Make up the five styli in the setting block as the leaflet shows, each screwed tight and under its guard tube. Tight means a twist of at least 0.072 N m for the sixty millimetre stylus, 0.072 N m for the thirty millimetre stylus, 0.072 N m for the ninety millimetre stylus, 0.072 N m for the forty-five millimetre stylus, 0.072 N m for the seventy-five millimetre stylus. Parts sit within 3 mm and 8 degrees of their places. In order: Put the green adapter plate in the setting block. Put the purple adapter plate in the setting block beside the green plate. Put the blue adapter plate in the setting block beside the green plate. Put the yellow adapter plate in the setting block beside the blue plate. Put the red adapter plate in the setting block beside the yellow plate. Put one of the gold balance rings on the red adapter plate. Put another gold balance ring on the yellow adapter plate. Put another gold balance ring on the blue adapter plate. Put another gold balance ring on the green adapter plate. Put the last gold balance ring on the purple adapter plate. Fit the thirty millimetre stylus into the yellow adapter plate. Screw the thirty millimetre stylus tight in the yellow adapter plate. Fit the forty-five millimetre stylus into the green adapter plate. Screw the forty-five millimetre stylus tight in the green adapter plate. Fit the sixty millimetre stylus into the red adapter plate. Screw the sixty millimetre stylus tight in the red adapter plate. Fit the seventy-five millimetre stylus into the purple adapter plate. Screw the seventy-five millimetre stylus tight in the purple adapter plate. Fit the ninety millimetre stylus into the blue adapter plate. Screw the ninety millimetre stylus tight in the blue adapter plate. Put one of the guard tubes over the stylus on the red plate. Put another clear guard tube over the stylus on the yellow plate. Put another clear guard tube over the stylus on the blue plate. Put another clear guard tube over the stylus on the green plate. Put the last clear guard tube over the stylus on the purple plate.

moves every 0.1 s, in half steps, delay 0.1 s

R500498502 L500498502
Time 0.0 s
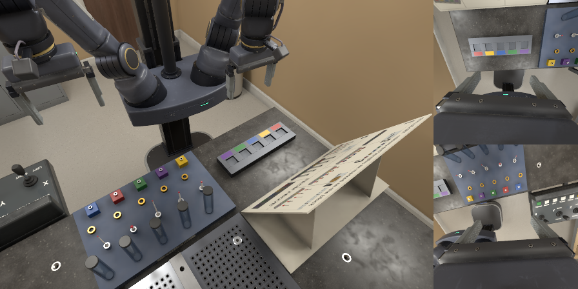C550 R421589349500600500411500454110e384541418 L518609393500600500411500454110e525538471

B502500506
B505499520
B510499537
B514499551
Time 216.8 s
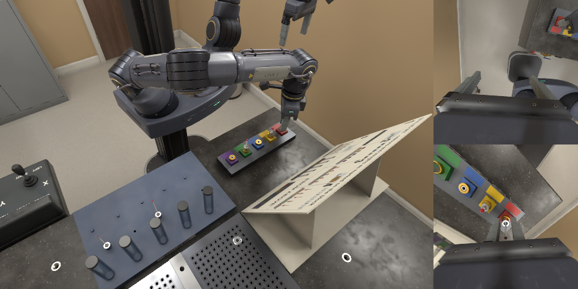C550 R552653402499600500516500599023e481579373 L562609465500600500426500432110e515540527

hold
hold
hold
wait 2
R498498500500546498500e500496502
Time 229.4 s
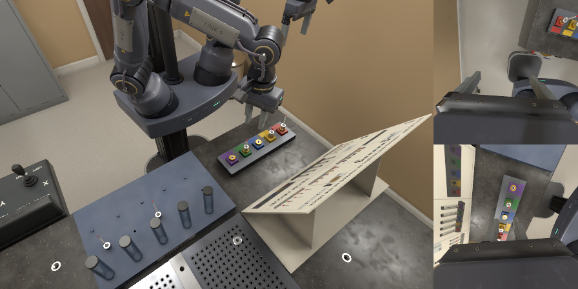C550 R518628375501600500414501552030e447540398 L562609465500600500426500432110e515540527

R410504430500470502500
R414504431500470500500
R412504431500470500500
R412504433500470500500
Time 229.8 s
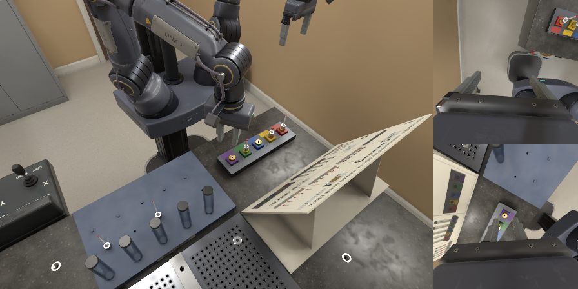C550 R499629360500600500405500531030e434539394 L562609465500600500426500432110e515540527

R410504430500470500500
R410504430500470502500
R412504433498470501500
R410504430498470500500
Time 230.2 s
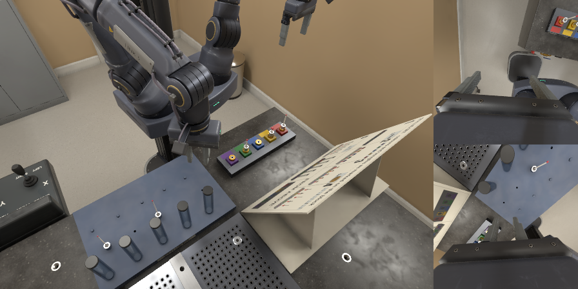C550 R479630345500600500400500509030e426539393 L562609465500600500426500432110e515540527

R412504433500470500500
R410504430500470502500
R412504431500470502500
R412504431500470500500
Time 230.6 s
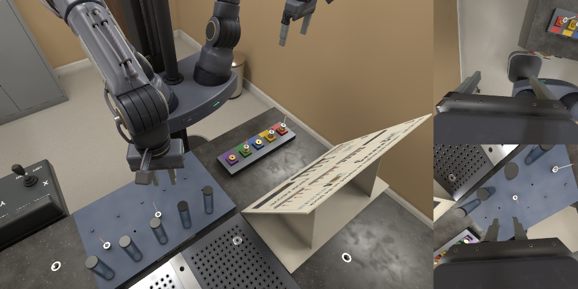C550 R460631329500600500401500486030e422541389 L562609465500600500426500432110e515540527

R412504433498470500500
R410506432498468500500
R414510433500468500500
R417514436500470502500
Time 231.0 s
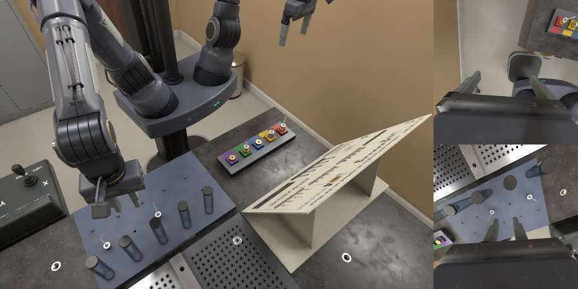C550 R441633314501600500407501464030e420545383 L562609465500600500426500432110e515540527

R432520448498470501500
R458524469498470500500
R481522487498478500500
R493512496
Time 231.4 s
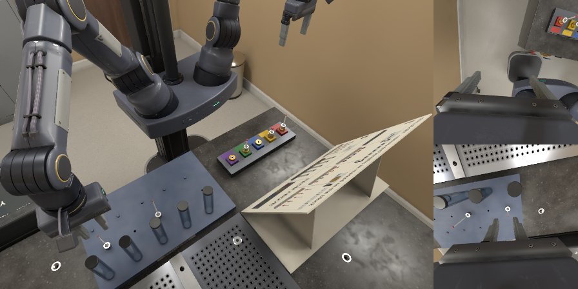C550 R428638305500600500417500444030e419549376 L562609465500600500426500432110e515540527

R500502502500498500500
R500500502
hold
hold
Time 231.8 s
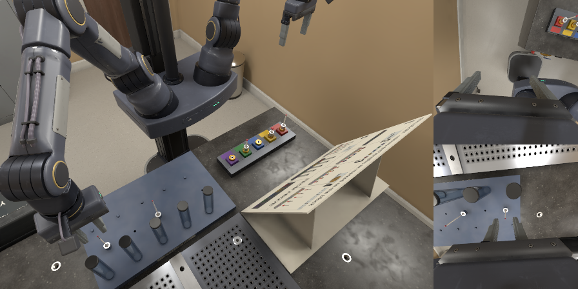C550 R428639304500600500419500442030e419550376 L562609465500600500426500432110e515540527

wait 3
R501498504
hold
R501498502
hold
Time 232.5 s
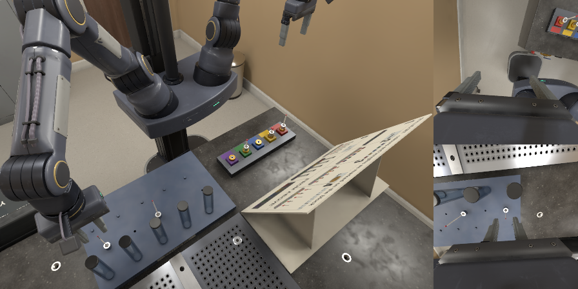C550 R428639305500600500418500442030e419549376 L562609465500600500426500432110e515540527

hold
R500512502
R500530502
R500548502
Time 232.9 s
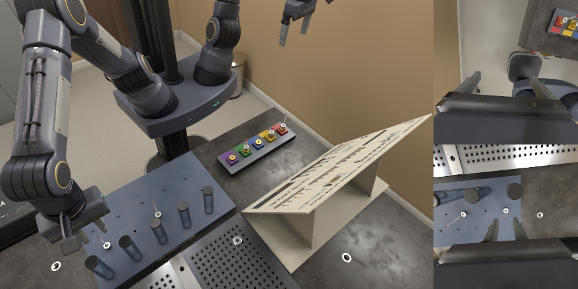C550 R429641304500600500418500442030e419550375 L562609465500600500426500432110e515540527

R500560502
R500562502
R499558504
R499546504
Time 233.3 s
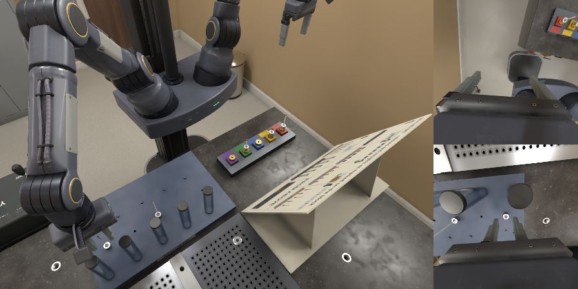C550 R429654304500600500418500442030e421554370 L562609465500600500426500432110e515540527

R500530502
hold
R500502502
R500498502500500500470
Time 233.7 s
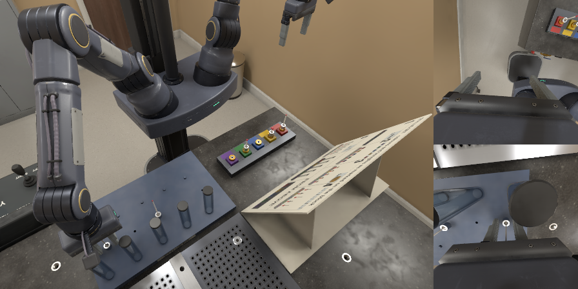C550 R429660305500600500418500442030e421556368 L562609465500600500426500432110e515540527

hold
hold
hold
hold
